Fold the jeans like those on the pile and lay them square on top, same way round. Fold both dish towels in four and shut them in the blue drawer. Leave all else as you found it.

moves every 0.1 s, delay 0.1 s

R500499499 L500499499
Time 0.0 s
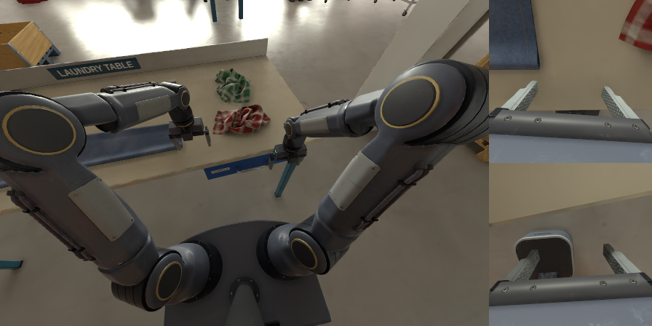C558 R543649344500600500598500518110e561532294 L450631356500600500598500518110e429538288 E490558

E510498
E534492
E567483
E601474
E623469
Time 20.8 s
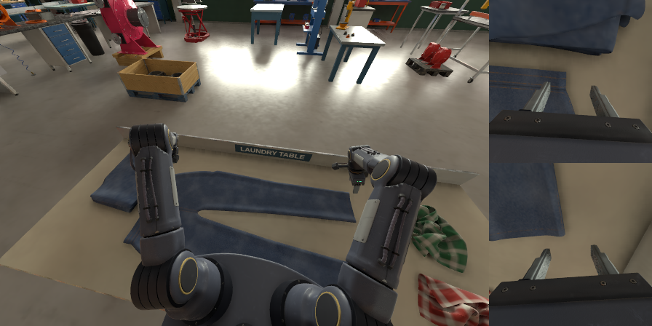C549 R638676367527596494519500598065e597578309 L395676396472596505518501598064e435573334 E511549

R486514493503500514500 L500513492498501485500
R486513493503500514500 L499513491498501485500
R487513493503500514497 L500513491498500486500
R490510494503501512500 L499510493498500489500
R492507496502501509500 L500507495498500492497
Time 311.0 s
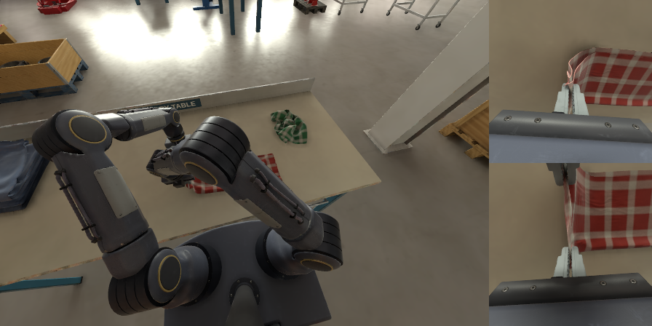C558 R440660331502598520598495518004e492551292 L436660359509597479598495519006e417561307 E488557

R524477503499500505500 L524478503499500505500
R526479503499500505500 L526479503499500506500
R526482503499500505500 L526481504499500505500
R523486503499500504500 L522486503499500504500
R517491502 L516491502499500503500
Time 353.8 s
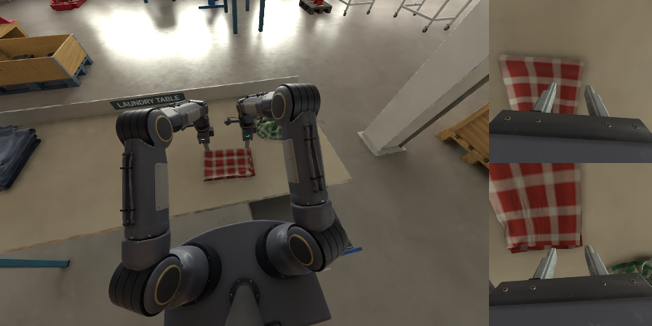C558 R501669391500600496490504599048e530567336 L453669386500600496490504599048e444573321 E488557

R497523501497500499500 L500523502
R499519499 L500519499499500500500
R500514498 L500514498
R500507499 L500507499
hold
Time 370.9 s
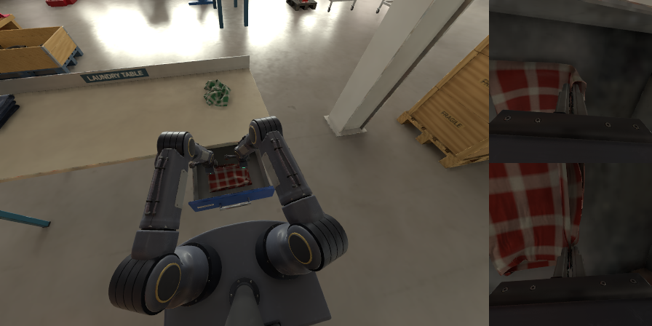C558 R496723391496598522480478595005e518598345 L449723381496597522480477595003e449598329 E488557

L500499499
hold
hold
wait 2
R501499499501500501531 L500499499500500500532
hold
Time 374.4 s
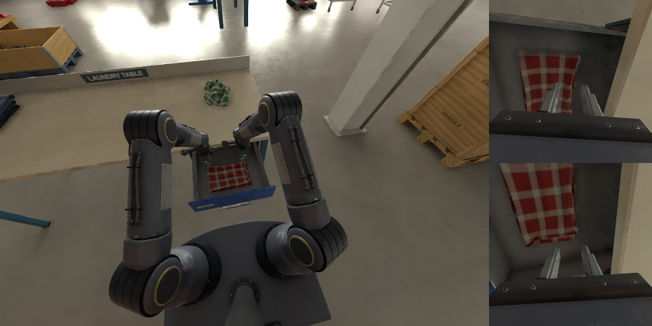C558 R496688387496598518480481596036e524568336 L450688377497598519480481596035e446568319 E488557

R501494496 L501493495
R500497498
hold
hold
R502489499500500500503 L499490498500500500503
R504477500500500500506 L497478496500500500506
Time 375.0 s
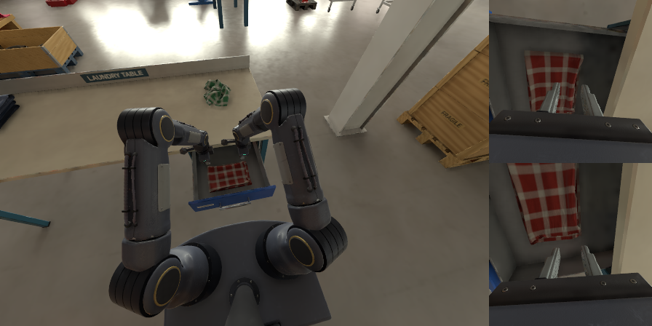C558 R496687386496598517480482596036e525566335 L450686376497598517480483596035e446566317 E488557

R506464500 L495465493
R509458500500500500509 L492460491500500500509
R511456501 L489459489
R514459501499500500500 L488463488
R516464504 L487467487
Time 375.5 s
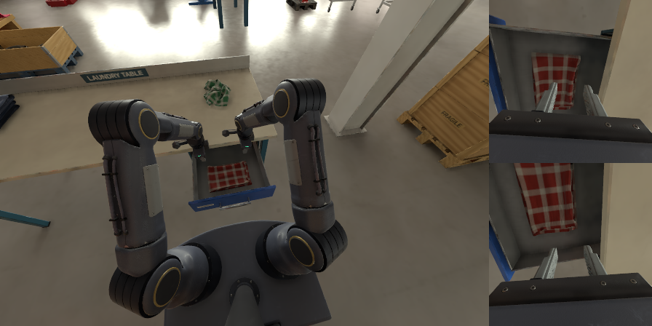C558 R500668387496598518480482596045e534554328 L446669373497598517479483596044e441553307 E488557

R519465508499500500500 L485469486499500500500
R522467512 L482470484
R526467516499500500500 L479471482499500500500
R528469520499500499500 L477473480499500500500
R531471524498500499500 L474475479498500500500
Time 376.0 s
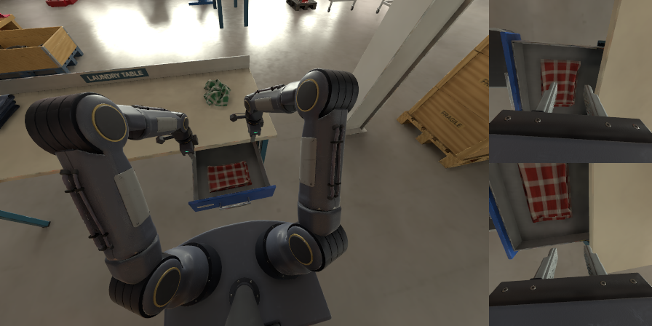C558 R512650393496599516479484597045e545550325 L437653365497599516480484597044e434543295 E488557

R533474526 L472478478
R535477527 L472481477
R530482524500500500500 L477486480499500500500
R521489517499500500500 L484491485
R511495509 L491496493
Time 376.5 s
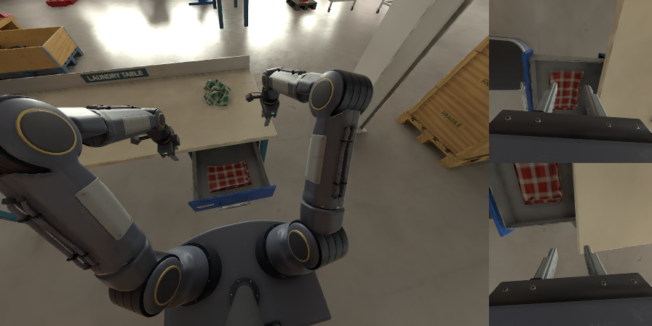C558 R527639406497599514479486597045e551553328 L424644355497599514479486597044e428538284 E488557

hold
hold
hold
B502501500
B508503500
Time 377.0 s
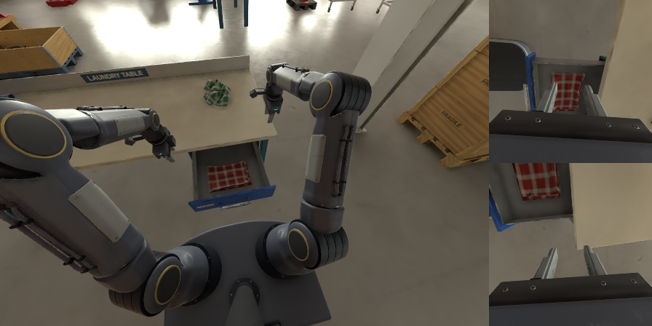C558 R529638408497599513479487597045e551554329 L423643354497599514480486597044e427538283 E488557

B517507500
B526512501
B534515501
B541518501
R500498498 B549522501
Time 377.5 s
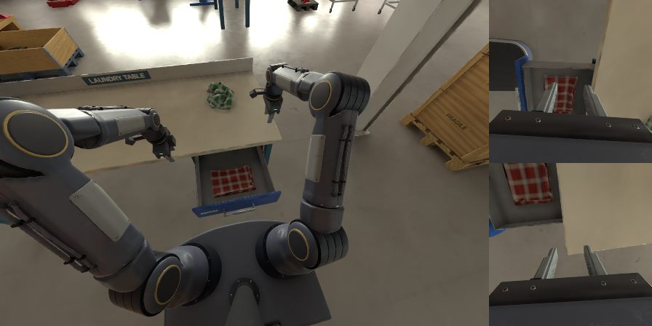C558 R529638408497599513479487597045e551554330 L422643354497599514479486597044e427538284 E488557

B554524501
B560526501
B564528501
B566529501
B568530501
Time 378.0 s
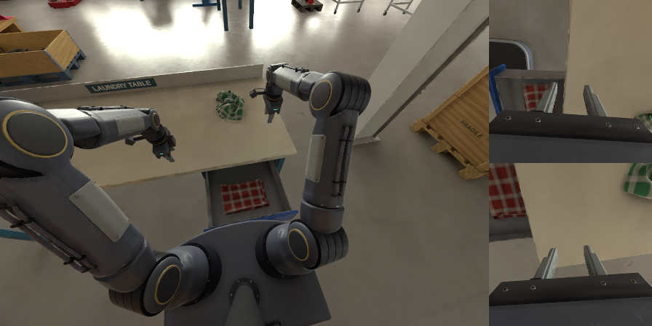C558 R529638408497599513479487597045e551554329 L423643354497599514479486597044e427538283 E488557

B566529501
B565529501
B562528501
B559526502
B553523501
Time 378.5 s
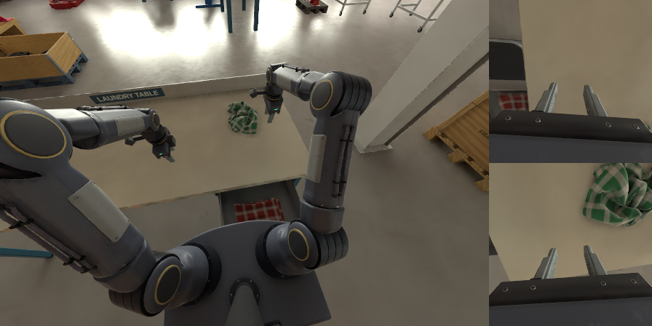C558 R529638407497599513479487597045e552554328 L423644353497599514479486597044e428538282 E488557

B548521501
B541518501
B533515501
B525511500
B516507500
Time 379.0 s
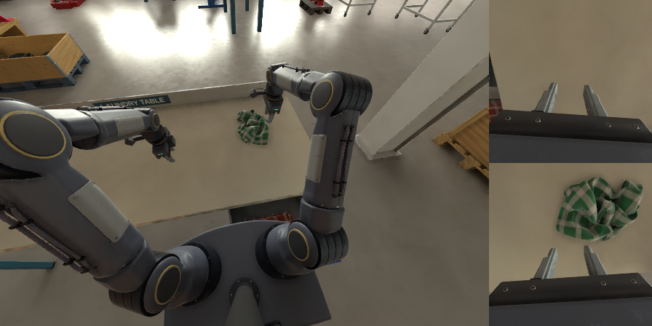C558 R529638407497599513479487597045e552553328 L423643353497599514479486597044e428537282 E488557

B507503500
hold
hold
hold
hold
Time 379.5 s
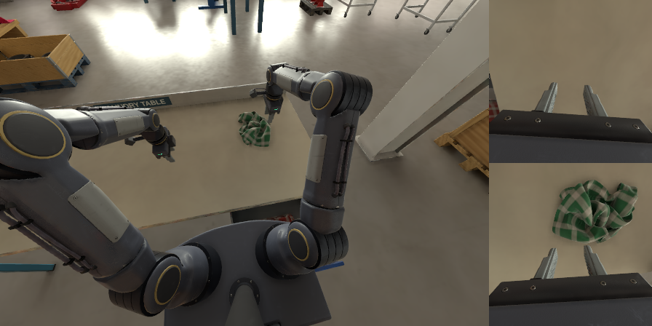C558 R529638408497599513479487597045e551554329 L423643354497599514480486597044e427538283 E488557

hold
hold
hold
R492504498499499500500
R484510496499498500500
R475517495498497499500
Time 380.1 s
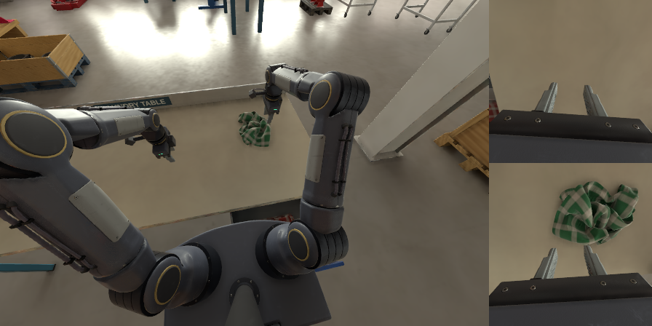C558 R526640407497599512478488597045e550555330 L423643354497599514479486597044e427538283 E488557

R471521495497496499500
R470525495497496499500
R473526495497496499497
R477526495497496499500
R479529495497496499500
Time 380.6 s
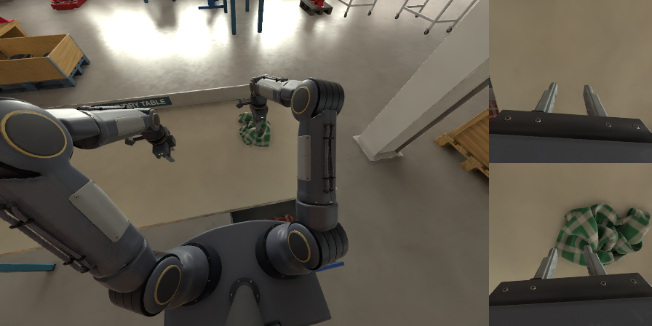C558 R512653405498600506471494596042e542562335 L423643354497599514479486597044e427538283 E488557

R483530496498496500500
R486531497
R489533499500499500500
R491533500
R494528500
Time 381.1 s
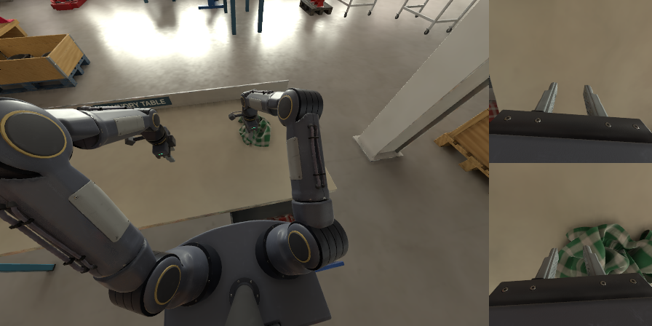C558 R505670404499600504468496595042e536572341 L423643354497599514479486597044e427538283 E488557

R497521500
R499510499
R500503499
hold
hold
R498499498501498498500
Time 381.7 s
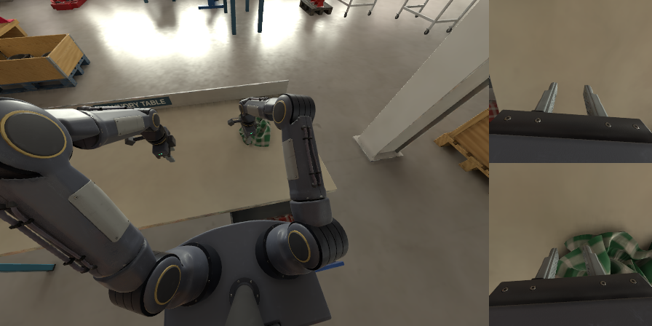C558 R504675404499600504468496595042e535575342 L423643354497599514479486597044e427538283 E488557

R496499496502496495500
R494499495503494493500
R494499495504492491500
R495500496505491490500
R496500497505492490500
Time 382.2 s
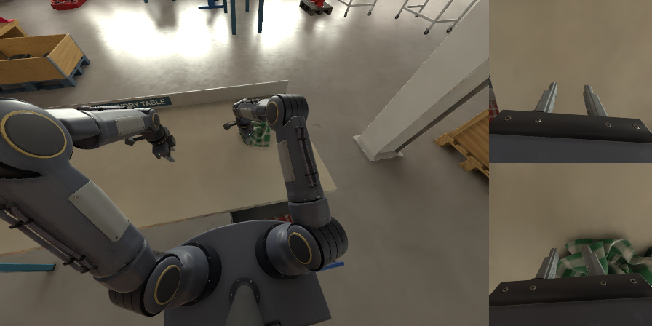C558 R502676403511599510457495590042e527573340 L423643354497599514479486597044e427538283 E488557

R498500498505492490500
R500500500505492490500
R500501500505492491500
R501502500504493492500
R503506500503496495500
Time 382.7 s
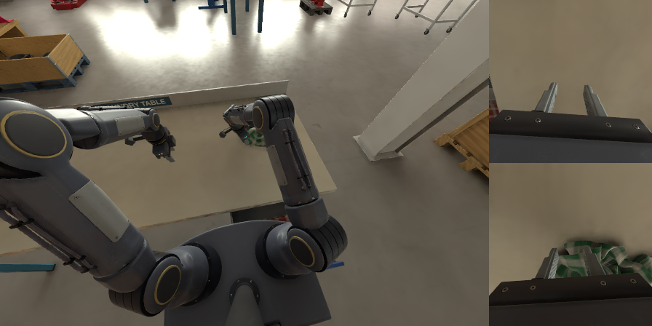C558 R501676403525595521444496583042e518573337 L423643354497599514479486597044e428538283 E488557

R504510501
R505511502
R504509502
R502504500500500500500
R501501499
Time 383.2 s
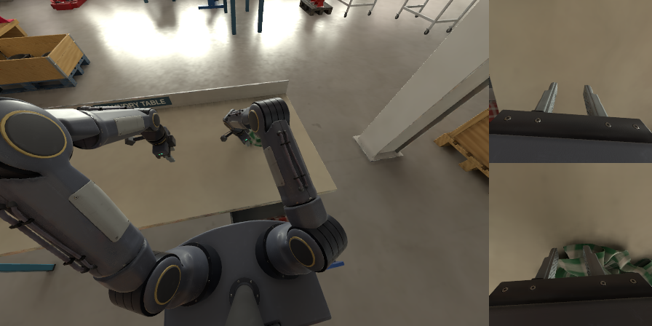C558 R503681404526594522443496582042e517576338 L423643354497599514479486597044e427538283 E488557

hold
hold
R502500500
R504502502
R505504503
R504504502
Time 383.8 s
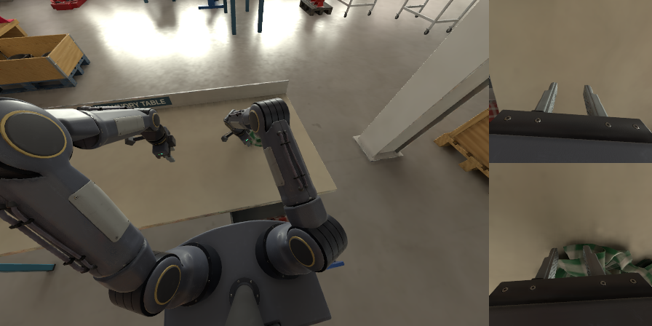C558 R504682405526594522443496582042e518577338 L423643354497599514479486597044e427538283 E488557

hold
R502502500
R502502500
R502503500
R501502500
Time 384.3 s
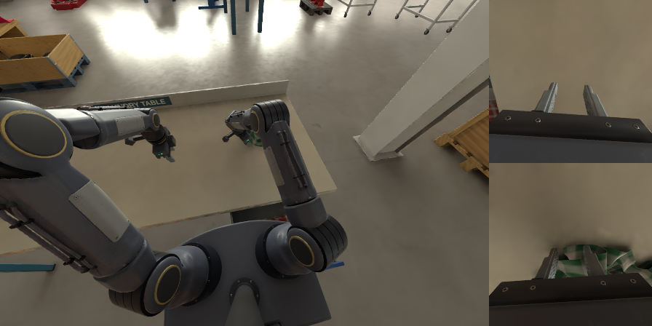C558 R505684405526594522443496582042e518578339 L423643354497599514479486597044e427538283 E488557

R501502499
R501502499
R501502500
R501503500500500500492
R501503501
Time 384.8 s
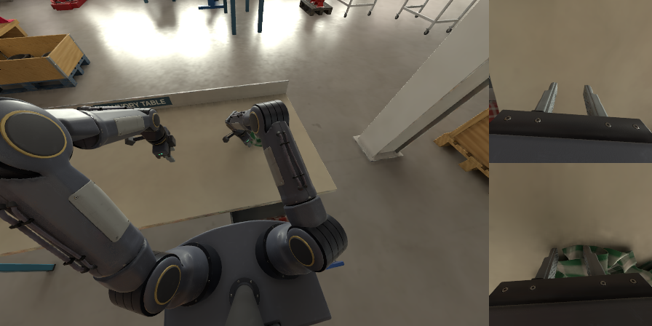C558 R505684406526594522443496582042e518579340 L423643354497599514479486597044e428538283 E488557

R500502501500500500488
R500502502
R500502500500499500496
R500502500501499501500
R499502500501500501496
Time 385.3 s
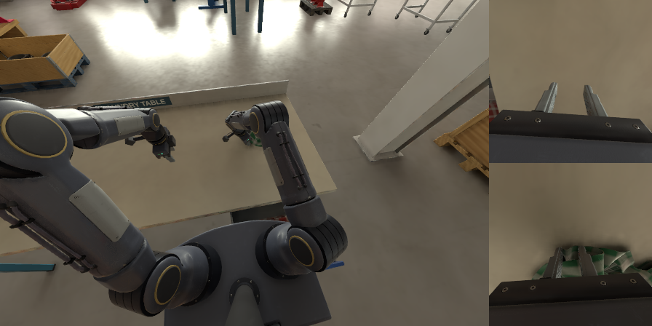C558 R504684407525594523442495582026e518579340 L423643354497599514479486597044e427538283 E488557

R499502501
R499503501500500500497
hold
R500502500500500500496
R499502500501500501500
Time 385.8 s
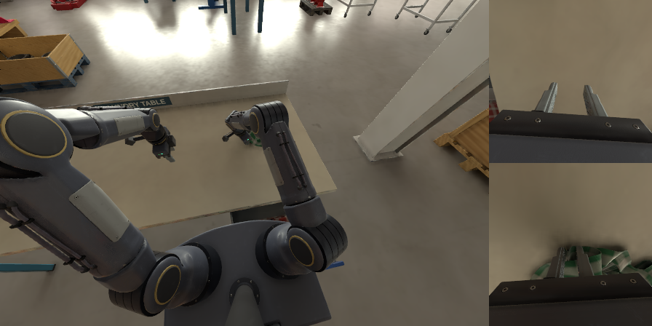C558 R504684408525594524443494582015e518580340 L423643354497599514479486597044e427538283 E488557

R499503500501500501497
R499503500
R499502500501500501494
R499502501501500501494
R500502500501500501500
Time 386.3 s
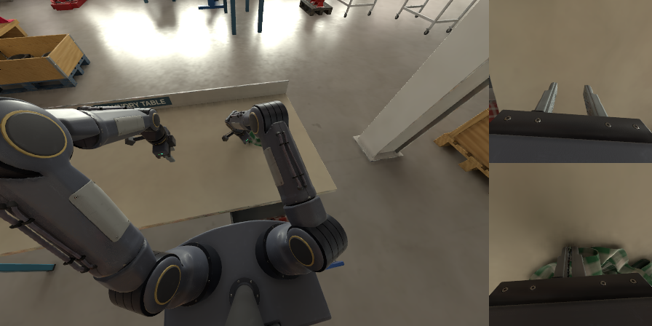C558 R503684408523594526443492582004e518579340 L423643354497599514479486597044e427538283 E488557

hold
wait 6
R500500500
hold
hold
R500499499
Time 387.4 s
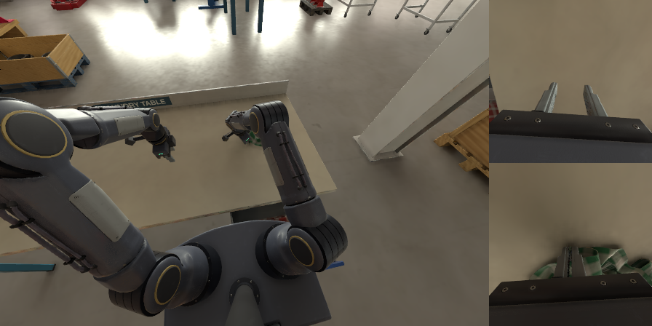C558 R503684408523594526443491582004e518579340 L423643354497599514479486597044e427538283 E488557

R498495498
R496489496
R494482492
R492478488
R491478484
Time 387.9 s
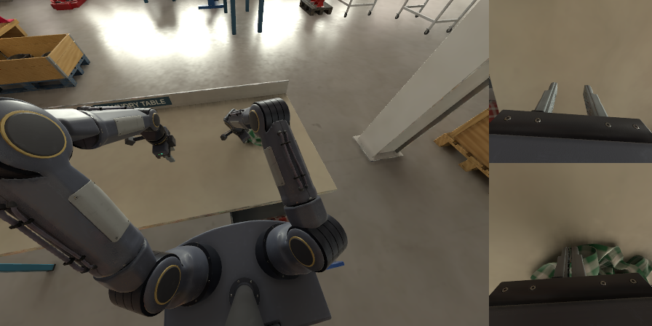C558 R500678406523594527443491582004e517574337 L423643354497599514479486597044e427538283 E488557

R492479483
R494479483500500501500
R497479485498501502500
R498480486494503506500
R499480487491505510500
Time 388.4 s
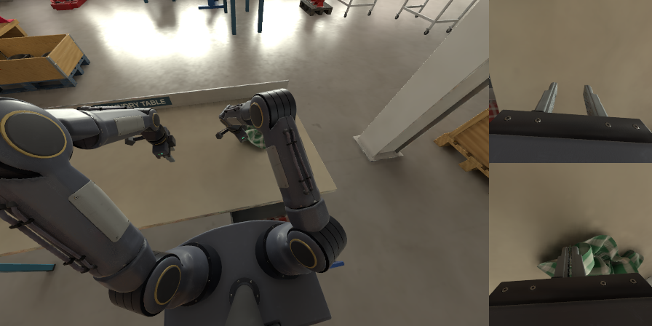C558 R497668398520595523445491583004e520564332 L423643354497599514479486597044e428538283 E488557

R499480488489506513500
R498480489488506514500
R498480490488506514500
R498480491489506512500
R498484493491505510500
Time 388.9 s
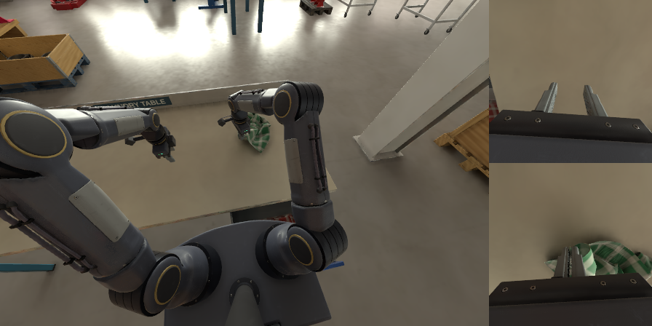C558 R496658393499600502455497589004e534561334 L423643354497599514479486597044e427538283 E488557

R498488496494503507500
R500494498497501504500
hold
hold
hold
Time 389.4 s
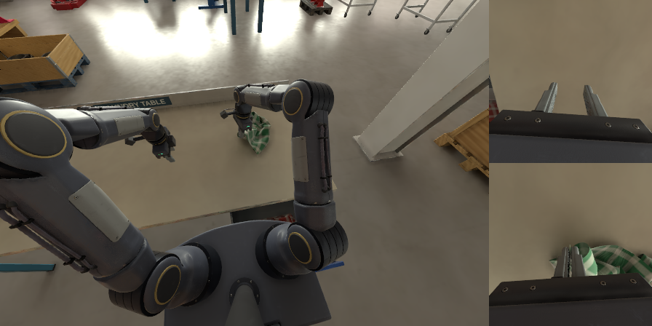C558 R496655392492600497458499591004e538561334 L423643354497599514479486597044e427538283 E488557

hold
hold
hold
R500500499
hold
R501500499
hold
hold
R500499499
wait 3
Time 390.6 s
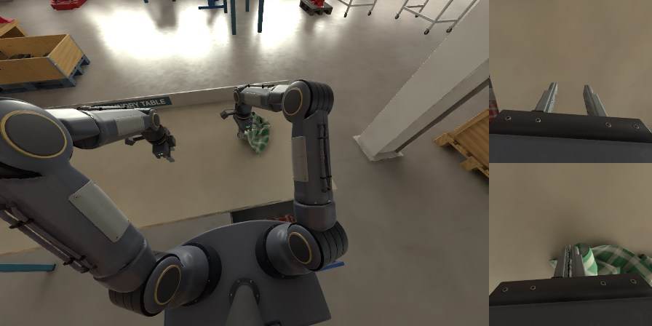C558 R496655392492600497458499591004e538561334 L423643354497599514479486597044e427538283 E488557

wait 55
R501494499501501500500 L500499499501503501500
R501488499503502500500 L500499498503507503503
R502481499504502500500 L500499497504511505500
R503476498505502500500 L500499496505513506504
R503474498506503500500 L499500496506514506500
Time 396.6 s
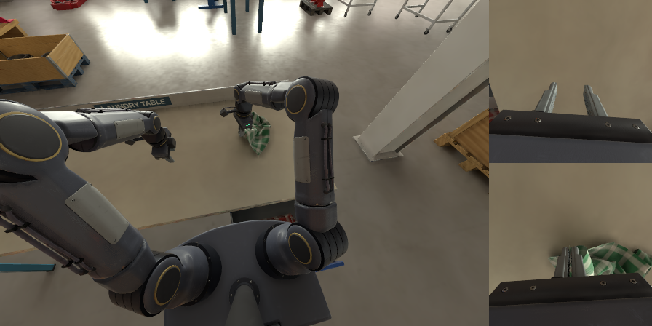C558 R496649392492600502460495592004e539556331 L423643353493598519494480598049e428536280 E488557

R502474498506503499500 L499499496506514506500
R502472498505503499500 L499499496506515507500
R502472498505502500500 L500499497506514507503
R503472498506503500500 L501499497506514506500
R502472497506503500500 L501499497505514506500
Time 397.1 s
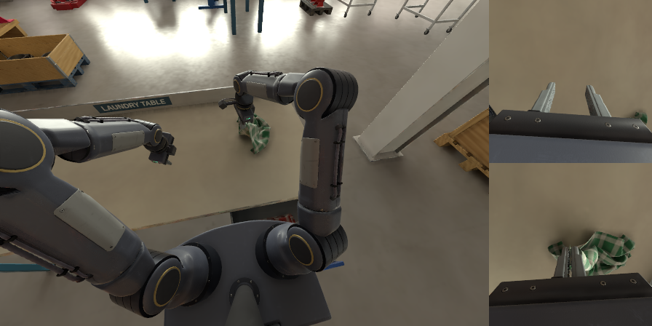C558 R497635391493599513465486592004e541548323 L422643352489594532521471593051e428534276 E488557

R502470497505503500500 L500499496505514507500
R502470497505502499500 L500499496506514507503
R502470497506502499500 L501499497506515506500
R502469496506503500500 L501499497506515506500
R502468496506503500500 L501499497506514506500
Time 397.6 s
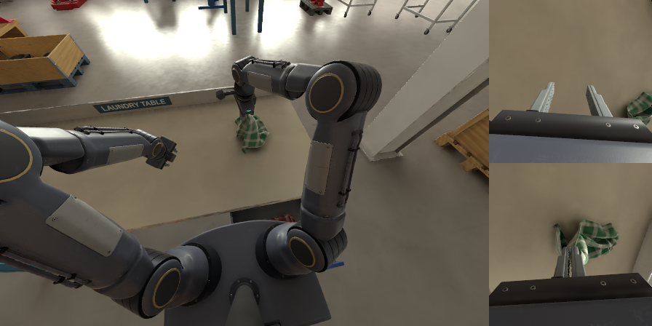C558 R498620390494597523469476592004e544541314 L422643351488589544548466581054e428533272 E488557

R502467496507502501500 L502499496505514506500
R502466496507501502500 L502499496505514506500
R502465496508501502500 L503499496506515506503
R502464495508501502500 L504499497506515505500
R501464494508501502500 L505499497505514505500
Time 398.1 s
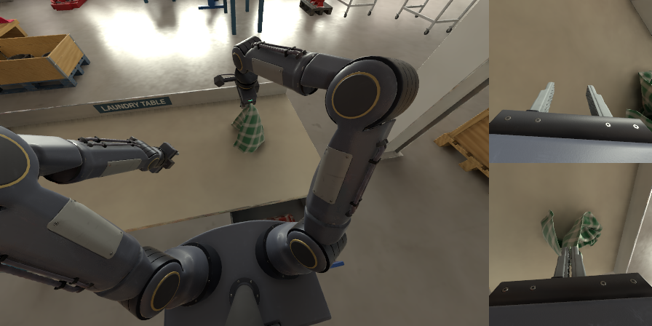C558 R499603389492593535472464589004e548535305 L423643349492583555570465562057e431531270 E488557

R502462494508502502500 L505499496505514505500
R502461493509502502500 L507499496506515506500
R502461493509501503500 L507499496506514505500e522499507
R501461493508501503500 L507499497506514505500e519500507
R502461493508501502500 L507499497506515505500e512501507
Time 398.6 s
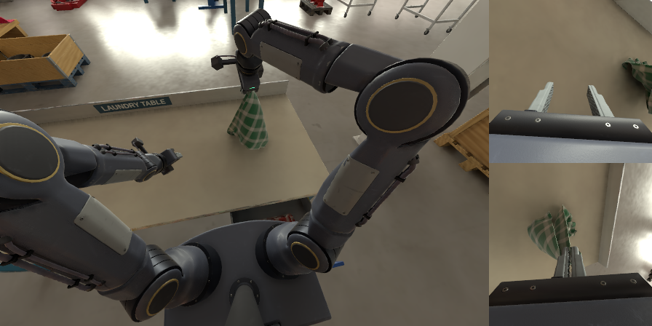C558 R500583386489586549477450583003e554531295 L426643348500577564586468538057e439531272 E488557

R501462492508501502500 L507499497505515506503
R501462492508501502500 L507499496505514506500
R501462492508501503500 L508499496506515505500
R501463492508501502500 L508499496507515505500
R501465493508501502500 L508499496507514504504
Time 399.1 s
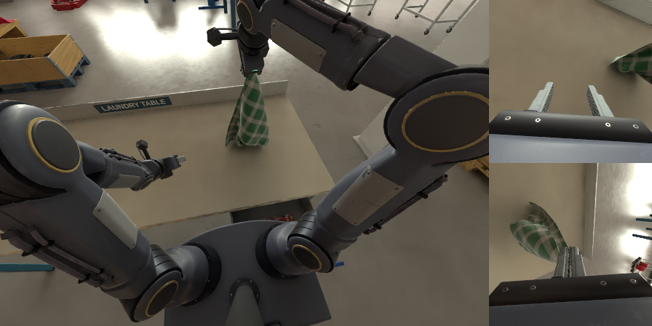C558 R500564382487578561480438576003e559530288 L430643347511570570596474510060e442531275 E488557

R501466493508501502500 L509499496507513503500
R502465492507501502500 L509498496509514503500
R501465491507501502500 L510498497510514503500e500506515
R501466492507500502500 L510499496509514502500e500507516
R501466492507500502500 L511499496509514502500e497508516
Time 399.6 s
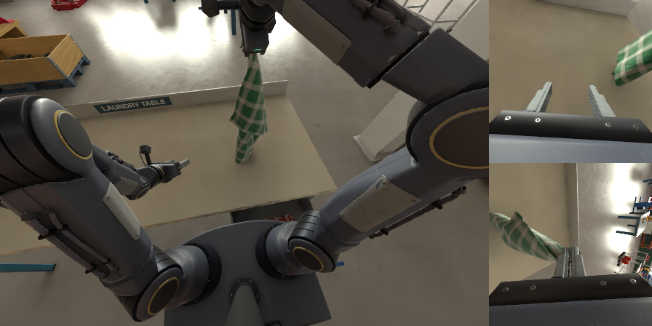C558 R501546379485569570484428567003e562529283 L435642345525560575597480483061e441534281 E488557

R501466491507501502500 L511498496509514502503e494508516
R500466491507501502500 L512498496509513502500
R501467491507500502500 L512498496509513502500
R502468491507500502500 L512498495509514502500
R501468491508500502500 L512498495509514503500
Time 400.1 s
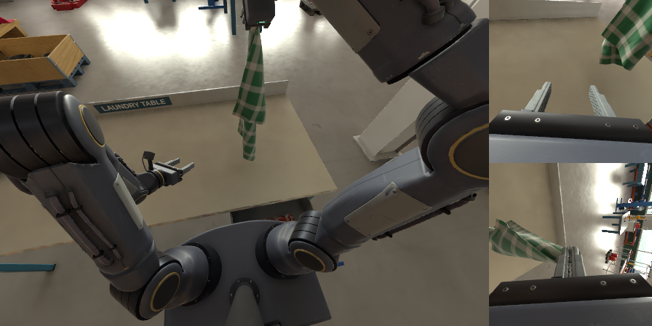C558 R502530375483560578487420558003e563529281 L441642344542550576590489458064e438538288 E488557

R501469491507501502500 L513499495510514503500
R501470491507501502500 L513499496509513502500
R501476492506501501500 L510499496507511501500
R501483494504500501500 L507499497505508501500
R501490496 L504499498
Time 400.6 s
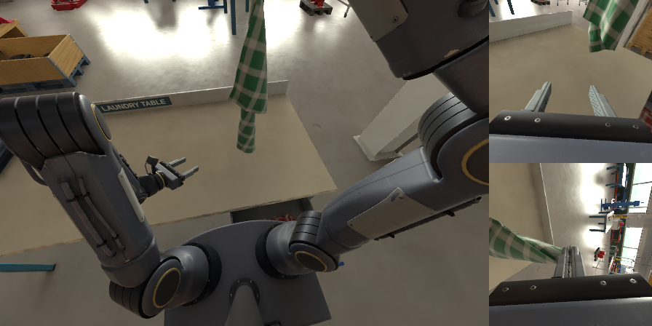C558 R502517371482551584490414550003e563529280 L446641342556541572579499439064e435542294 E488557

L502499499
hold
R500500499501500500500
hold
hold
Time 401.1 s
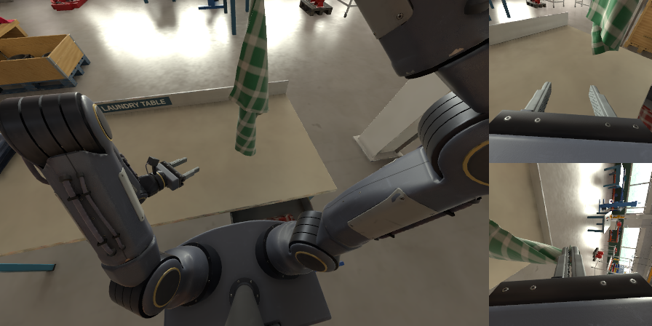C558 R502516371482550585490413549003e563529280 L447641342556541572579499439064e435542294 E488557

hold
hold
R500498498
hold
hold
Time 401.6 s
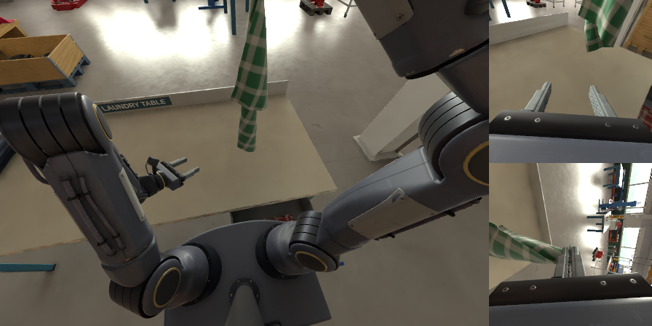C558 R502516371482550585490413549003e563529280 L447641342556541572579499439064e435542294 E488557

hold
hold
hold
hold
hold
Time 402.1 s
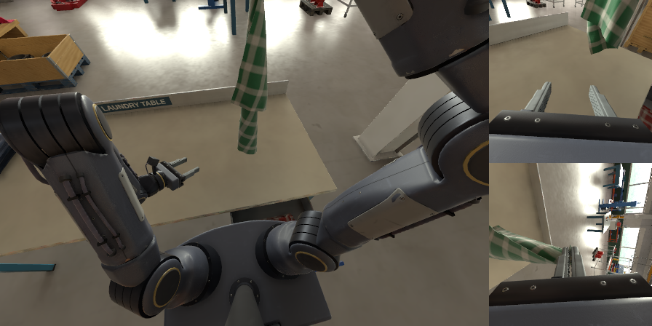C558 R502516371482550585490413549003e563529280 L447641342556541572579499439064e435542294 E488557

hold
hold
hold
hold
hold
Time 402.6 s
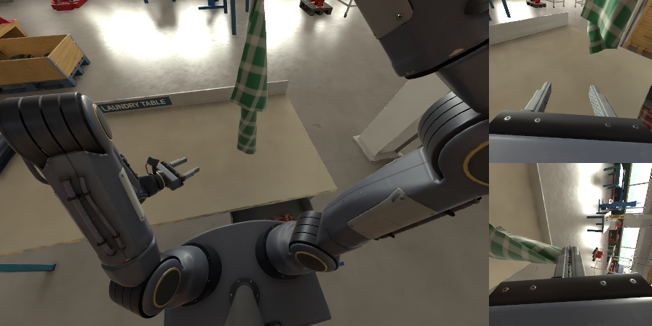C558 R502516371482550585490413549003e563529280 L447641342556541572579499439064e435542294 E488557

hold
hold
hold
hold
hold
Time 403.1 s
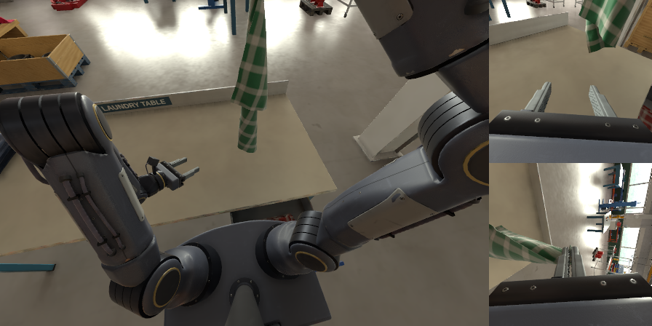C558 R502516371482550585490413549003e563529280 L447641342556541572579499439064e435542294 E488557

hold
hold
hold
hold
hold
